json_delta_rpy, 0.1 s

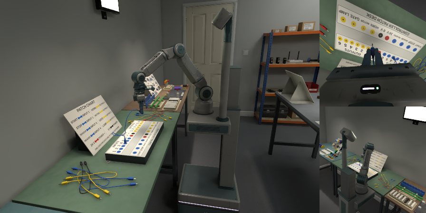R 453 347 204, -1 0 -100, -45 89 0, 11. Base. Camera 36 1477 639, 24 -92 -32, -97 -23 -5

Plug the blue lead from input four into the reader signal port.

{"arm": {"position": {"x": -6.3, "y": 16.4, "z": -1.6}, "rotation": {"roll": 2.1, "pitch": -5.5, "yaw": -3.8}, "grip": 0.00}}
